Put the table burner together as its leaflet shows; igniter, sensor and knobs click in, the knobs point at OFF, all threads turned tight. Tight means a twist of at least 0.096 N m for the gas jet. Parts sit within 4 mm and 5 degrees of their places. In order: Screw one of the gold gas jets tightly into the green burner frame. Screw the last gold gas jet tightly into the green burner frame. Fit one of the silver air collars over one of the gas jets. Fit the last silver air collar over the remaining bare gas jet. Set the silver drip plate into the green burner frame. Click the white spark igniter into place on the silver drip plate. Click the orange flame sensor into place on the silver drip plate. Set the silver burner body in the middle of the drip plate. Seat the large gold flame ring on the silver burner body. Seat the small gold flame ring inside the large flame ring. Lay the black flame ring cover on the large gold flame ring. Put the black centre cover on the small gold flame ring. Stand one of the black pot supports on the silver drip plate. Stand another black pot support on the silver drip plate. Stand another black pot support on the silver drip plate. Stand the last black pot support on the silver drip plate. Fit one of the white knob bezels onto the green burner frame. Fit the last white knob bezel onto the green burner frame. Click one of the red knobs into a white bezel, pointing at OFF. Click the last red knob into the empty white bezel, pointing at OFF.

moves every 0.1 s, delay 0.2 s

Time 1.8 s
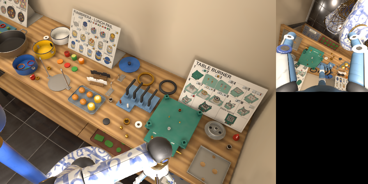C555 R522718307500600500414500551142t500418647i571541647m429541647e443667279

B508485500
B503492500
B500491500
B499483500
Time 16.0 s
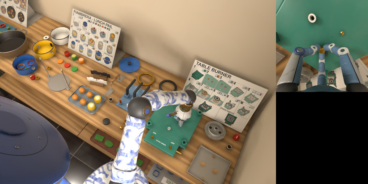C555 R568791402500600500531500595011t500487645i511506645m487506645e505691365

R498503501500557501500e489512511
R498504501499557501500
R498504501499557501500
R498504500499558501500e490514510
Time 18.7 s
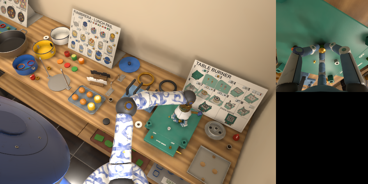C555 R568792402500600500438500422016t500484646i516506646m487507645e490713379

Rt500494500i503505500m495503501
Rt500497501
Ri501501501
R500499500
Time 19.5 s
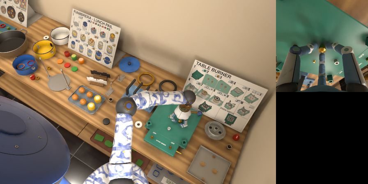C555 R568792402500600500442500418030t500477647i520511647m481511646e490713379

R501500500501445499500
R500499500501445499500e504488495
R500499499501445500500
R500499500501445500500
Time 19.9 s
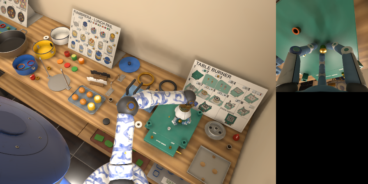C555 R568792402500600500513500401030t500477647i520511647m480512646e492708377

R500500500501445499500e505489494
R500499500501445499500
R500500500501445500500
R501499500501445500500e508489493
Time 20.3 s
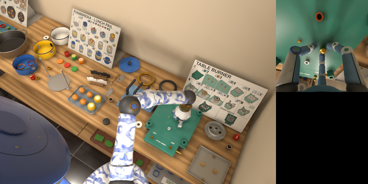C555 R568792402500600500580500440030t500477647i520511647m480512646e494703374

R501499500501445499500
R499500500500445499500
R500499499500445500500
R500499500501445500500e509491492
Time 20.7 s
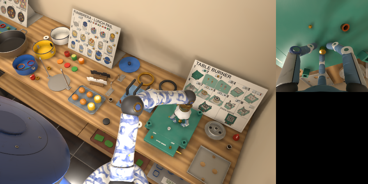C555 R568792402500600500599500515030t500477647i520511647m480512646e497699371

R501499500501445500500
R500499500501445499500
R501499500501445499500
R500499500500445500500
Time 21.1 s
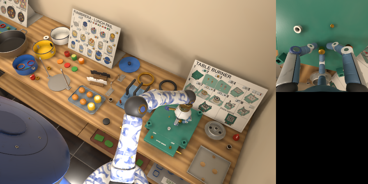C555 R568792402500600500558500581030t500477647i520511647m480512646e501694368

R500500500500445500500e510493492
R500500500501445499500
R500500499501445499500
R500499499500445500500
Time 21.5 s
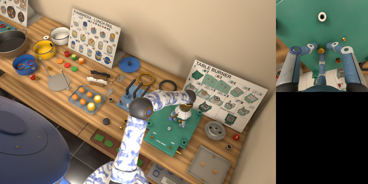C555 R568792402500600500483500599030t500477647i520511647m480512646e506690364

R500499500500448500500e510496492
R500499501500467500500
hold
hold
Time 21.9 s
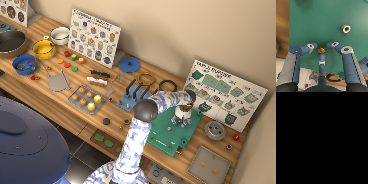C555 R568792402499600500420500560030t500477647i520511647m480512646e511688359

Rt500503500i497499500m502499500
Rt500509500i492496500m507496500
Rt500512500i490494500m510494500
Rt500503499i496497498m503498499
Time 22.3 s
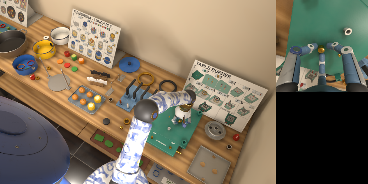C555 R568792402499600500418500557028t500478647i519511647m481511646e511688359

Rt500508495i490494493m509494494
Rt500515491i482490487m517490488
R500500500500503500500t500520488i478487484m522487484
R500499500500522500500i480488486m520488486
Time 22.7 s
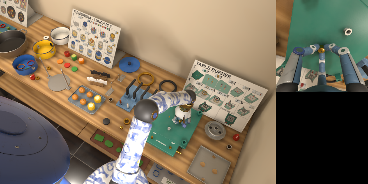C555 R568792402499600500418500557013t500484646i512507645m488507645e511688359

R500499500500542500500
R499499500500553500500
R499499500500555500500e486507511
R499499500499555501500t500518490
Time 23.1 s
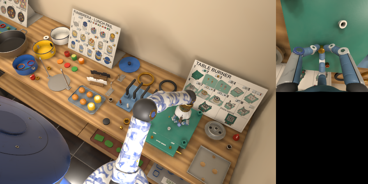C555 R568792402500600500446500584011t500485645i511507644m489507644e510688361

R499499500499555501500
R499500500500555500500
R498500500499555500500e487509510
R498500500499556501500
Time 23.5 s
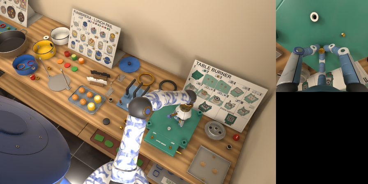C555 R568792402499600500523500597011t500485645i510507644m488507644e505692365

R498500500499555501500e488511510
R497500500500554500500i482487487
R497500500499555500500
R497500500499556501500e490513510
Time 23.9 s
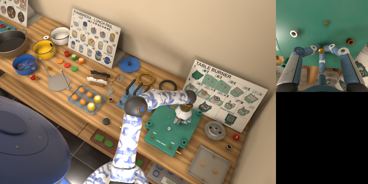C555 R569792402500600500585500552011t500486645i510507644m488508644e501695369

R497500500499556501500i481486486m520486485
R497500500500555501500
R497501500500555501500e491513508
R497501501499555501500
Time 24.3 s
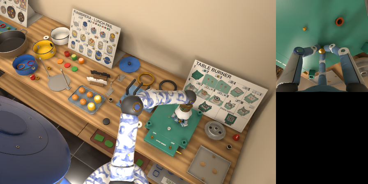C555 R569792402500600500597500475012t500486645i511508644m489508644e497700372

R497501501499555501500
R497501501499555501500i480485486m518485486
R497501501499555501500e493514507
R497501501499555501500
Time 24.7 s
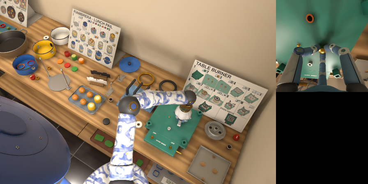C555 R569792402500600500550500413011t500486645i512507645m490509644e494705375

R497501501499555501500
R497501501499555501500e495513506
R498501501499551501500i479487486m516485487
R498501502500533501500
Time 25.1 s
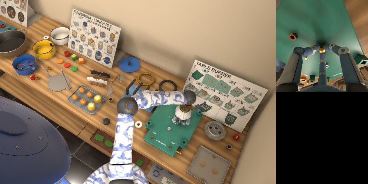C555 R569792402500600500473500404011t500486645i513506645m490508644e492710378

Ri478488486m515485488
R498500501500502500500
hold
hold
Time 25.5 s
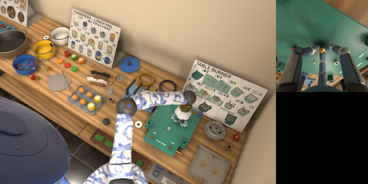C555 R568792402500600500438500422011t500485645i513506645m490508644e491713379

Rt500514493i483491490m512489492
Rt500505498i494497497m504496497
Rt500499500i501500500m499500500
Rt500499500i501501500m499501500
Rt500498500i501501500m498501500
R499501501i501501500m498501500
Rt500497499i501501499m497501500
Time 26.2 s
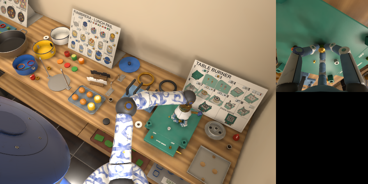C555 R568791402500600500438500422015t500483646i515507645m489508644e490713379

Ri501501499
Rm498501500
hold
hold
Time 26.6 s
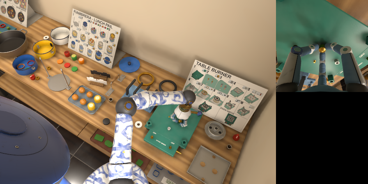C555 R568792402500600500438500422021t500480645i517508645m487509644e490713379

hold
R500500500500496500500
R500500500500478500500t500500501i500501501
R500500500501457500500t500499501i501501501m498501501e503493497
R500499500501447500500i501501501
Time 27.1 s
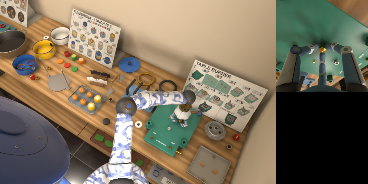C555 R568792402500600500442500418022t500480645i517508645m486510644e490713379

R501499499501444499500
R500499499501444499500t500499500m498500501e504488495
R500499500501444500500i501501500m498500501
R500500501501444500500t500499500m497501501
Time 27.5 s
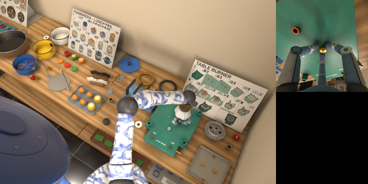C555 R568792402500600500514500401025t500479646i518510646m484511645e492709377

R500500500501444500500t500499501i501502501e506489494
R501499499501444499500m498501501
R500499500501444499500
R500499500501444500500e508488492
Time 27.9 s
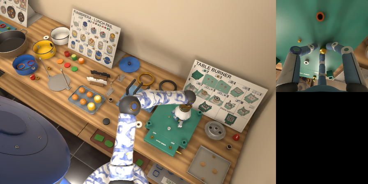C555 R568792402500600500581500442028t500478646i519511646m482511646e494704375

R500499500501444500500m499500500
R500500500501444500500
R501499500501444499500e508490492
R500499500500445499500
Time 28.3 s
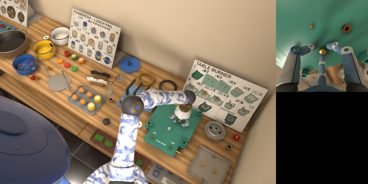C555 R568792402500600500598500519030t500477647i520512647m480512647e498699371

R500499500500444499500
R500499500501444500500
R501499499501444500500
R500499500500444500500e510492492
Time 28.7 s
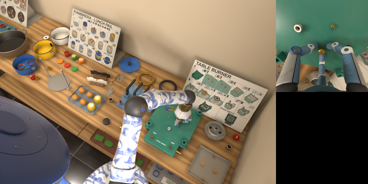C555 R568792402500600500554500584030t500477647i520512647m480512647e501694368

R500500500500445499500
R500500500501444499500
R501499499501444500500e511494490
R501499500500444500500
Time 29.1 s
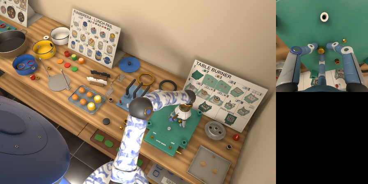C555 R568792402500600500477500597030t500477647i520512647m480512647e506690364

R500500500500448499500
R500499500500467499500
R500499499500487500500
hold
